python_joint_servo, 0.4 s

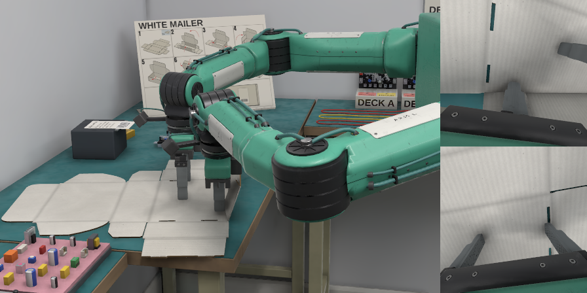R joints 88 29 -93 88 88 -86 59, 641 -125 15, 0 0 -100, -1 -100 0, 109. L joints 79 27 -83 100 85 -80 71, 565 14 20, 0 -25 -97, -2 -97 25, 0. Torso joints 488. Base. Camera 549 1372 524, 1 -96 -27, -100 0 -2
right.servo_j([1.528, 0.513, -1.620, 1.533, 1.530, -1.496, 1.030])
right.gripper.move(0.109)
left.servo_j([1.382, 0.464, -1.447, 1.738, 1.489, -1.400, 1.234])
left.gripper.move(0.000)
torso.move(0.488)
base.move(0.000, 0.000, 0.000)

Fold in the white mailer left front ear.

right.servo_j([1.516, 0.508, -1.632, 1.527, 1.521, -1.490, 1.026])
right.gripper.move(0.110)
left.servo_j([1.430, 0.429, -1.465, 1.569, 1.519, -1.448, 1.106])
